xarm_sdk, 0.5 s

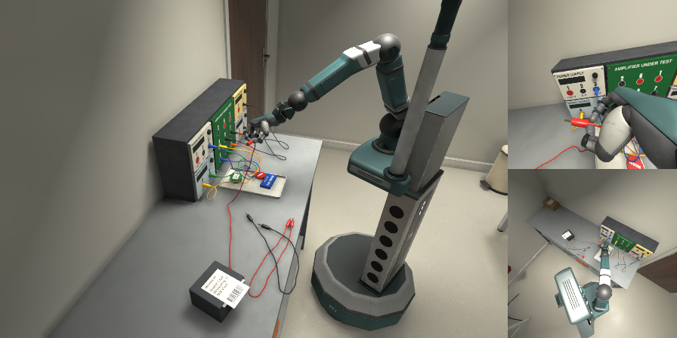R 367 538 242, -20 71 -67, 98 16 -12, 1, tips 17 34 107, 19 56 109, 6 45 63. Base. Camera -386 1242 857, 59 -56 -58, -69 -72 0
arm.set_servo_cartesian([366.9, 537.9, 241.9, -170.0, -46.8, 91.8])
arm.set_gripper_position(7)
arm.move_thumb(17.2, 34.3, 106.9)
arm.move_index(19.3, 55.7, 108.9)
arm.move_middle(6.3, 44.6, 63.2)
base.move(0.0, 0.0, 0.0)

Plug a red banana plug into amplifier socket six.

arm.set_servo_cartesian([454.9, 473.1, 229.1, -138.9, -40.6, 40.7])
arm.set_gripper_position(4)
arm.move_thumb(18.5, 45.1, 101.6)
arm.move_index(20.6, 44.7, 101.8)
arm.move_middle(6.3, 44.7, 63.2)
